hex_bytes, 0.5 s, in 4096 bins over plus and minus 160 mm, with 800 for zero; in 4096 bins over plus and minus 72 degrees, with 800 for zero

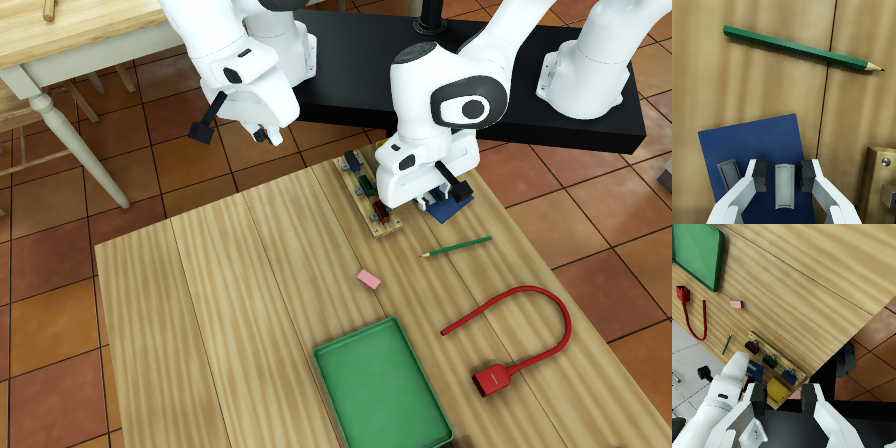R -145 546 501, 30 90 -31, -70 43 57, 29. L 144 718 483, 18 93 -33, -88 0 -48, 27. Camera 737, -5 86 52, 100 6 0

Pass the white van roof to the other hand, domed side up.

7DE7AF82983C7F5800A1E81E8067C1800800800FF8
